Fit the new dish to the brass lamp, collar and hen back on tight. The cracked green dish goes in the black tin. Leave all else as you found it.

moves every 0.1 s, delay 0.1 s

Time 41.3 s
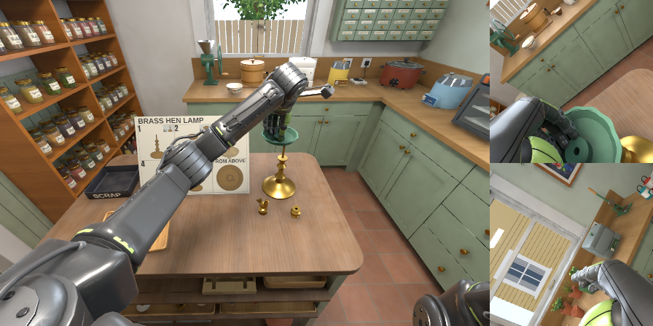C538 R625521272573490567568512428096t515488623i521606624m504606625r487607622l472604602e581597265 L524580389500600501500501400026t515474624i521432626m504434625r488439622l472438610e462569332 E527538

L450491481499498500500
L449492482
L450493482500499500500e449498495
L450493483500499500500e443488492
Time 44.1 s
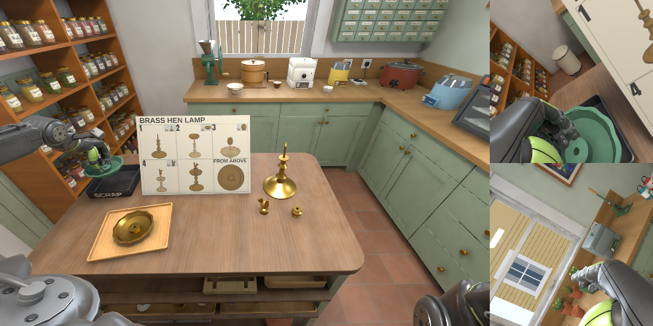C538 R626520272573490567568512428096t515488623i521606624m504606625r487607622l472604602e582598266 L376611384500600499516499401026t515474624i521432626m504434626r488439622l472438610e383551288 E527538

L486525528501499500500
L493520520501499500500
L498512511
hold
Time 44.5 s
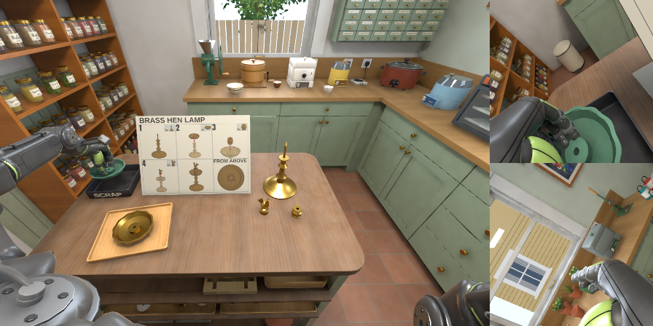C538 R626520272573490567568512428096t515488623i521606624m504606625r487607622l472604602e583598265 L370623395500600499517499402026t515474624i521432626m504434626r488439622l472438610e390561299 E527538

L502497499
hold
hold
hold
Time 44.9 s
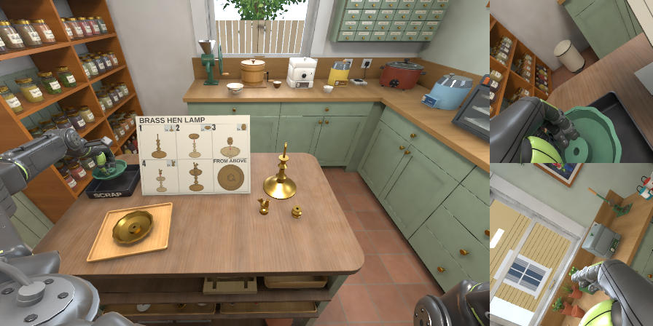C538 R626520272573490567568512428096t515488623i521606624m504606625r487607622l472604602e582598266 L370623396500600500518500402026t515474624i521432626m504434626r488439622l472438610e390561299 E527538

hold
L503495498
Lt500474491m501510496
hold
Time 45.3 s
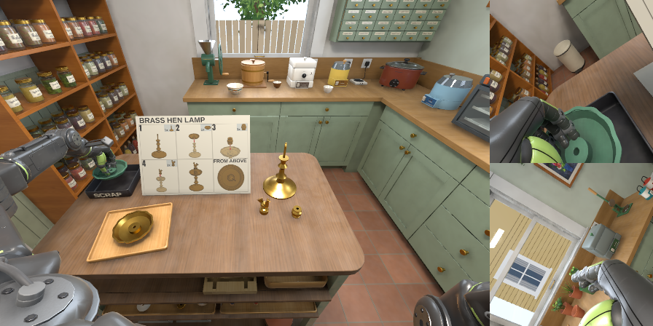C538 R626520272573490567568512428096t515488623i521606624m504606625r487607622l472604602e582598265 L370623396500600500518500402026t515474624i521432626m504434626r488439622l472438610e390561299 E527538

hold
L501497498
L501499498
L501506499
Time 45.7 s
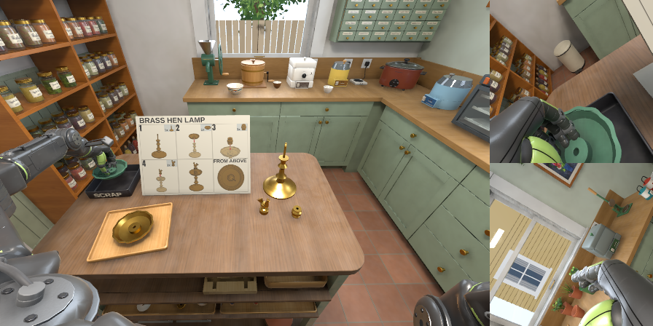C538 R626520272573490567568512428096t515488623i521606624m504606625r487607622l472604602e582598265 L370623396500600500518500402026t513474624i521432626m505434626r488439622l472438610e390561299 E527538

L500515500t503474491
L500523500
L501527498
L501522498
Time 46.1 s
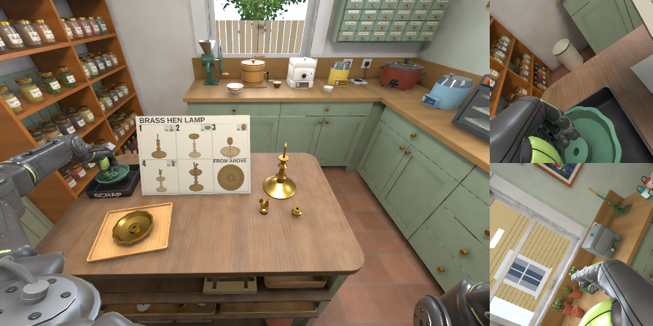C538 R626520272573490567568512428096t515488623i521606624m504606625r487607622l472604602e582598265 L370632396500600500517500402026t514474624i521432626m505434626r488439622l472438610e393566302 E527538

L501513498
L501504498
hold
L501500498
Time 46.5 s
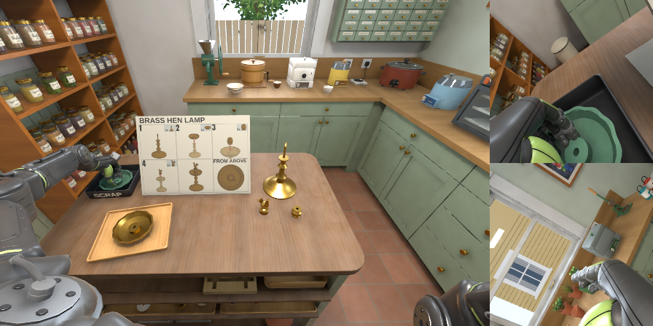C538 R626520272573490567568512428096t515488623i521606624m504606625r487607622l472604602e582598266 L370638397500600501518501402026t514474624i521432626m505434625r488439622l472438610e393568303 E527538

hold
L501501498t502480494i499514496m500507497
Lt501493499i500505499m500502499
L501500498t500501500i500499500m500499500r500499500l500499500
Lt500503500i500497500m500497500r500496500l500496500
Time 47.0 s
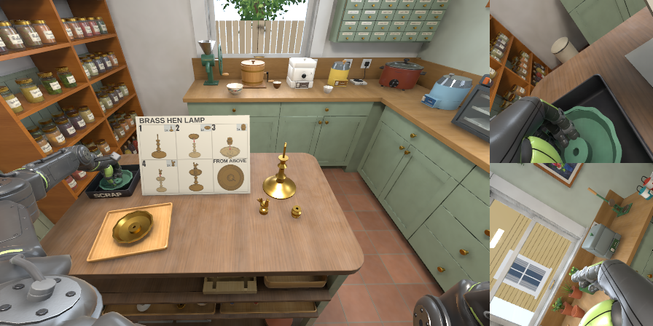C538 R625520272573490567568512428096t515488623i521606624m504606625r487607622l472604602e582598266 L370638397500600501518501402028t514475624i522432626m504433625r488439622l472438610e393568303 E527538

Lt500505500i500495500m500495500r500494500l500494500
Lt501510500i500489500m500489500r500488500l500484500
Lt501510500i499489500m500492500r500490500
Lt502510500i499489500r500490500
